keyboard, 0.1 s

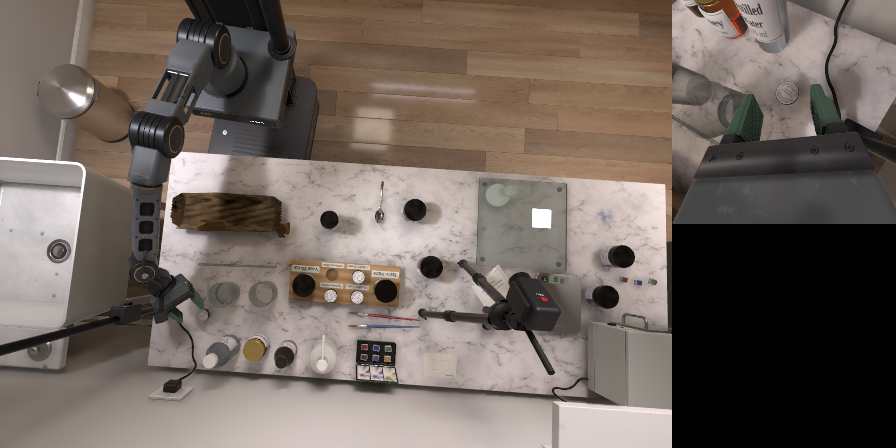R -423 1079 -141, 40 65 -65, -85 -1 -53, 60. Base. Camera 1175, 0 100 10, 100 0 0

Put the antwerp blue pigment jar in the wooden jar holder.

> d4 f10 s6 e1
